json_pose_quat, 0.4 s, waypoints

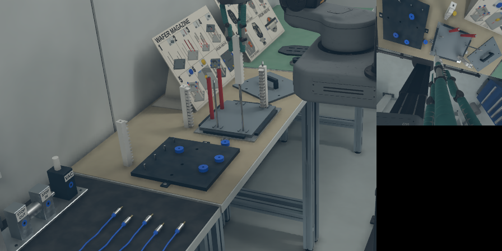R 405 -88 290, 0 1 -100, 86 -51 -1, 26. Base. Camera -254 1369 841, 46 -77 -45, -88 -46 -10
{"arm": {"position": [0.405, -0.088, 0.290], "rotation": [0.005, -0.869, -0.495, 0.000], "gripper": 0.026}, "base": [0.000, 0.000, 0.000]}

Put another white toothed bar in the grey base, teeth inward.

{"arm": {"position": [0.405, -0.088, 0.282], "gripper": 0.000}}
